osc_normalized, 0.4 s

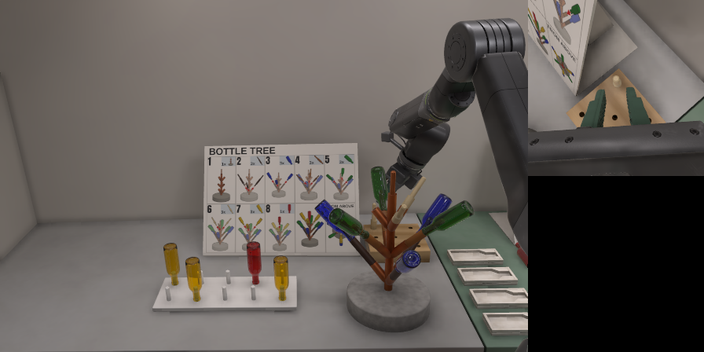R 618 -424 135, 50 3 -87, 6 -100 0, 28. Base. Camera -10 685 712, 64 -67 -37, -73 -68 -5

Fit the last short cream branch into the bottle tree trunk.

[0.057, -0.002, -0.105, 0.000, 0.000, 0.000, 0.50, 0.000, 0.000, 0.000]
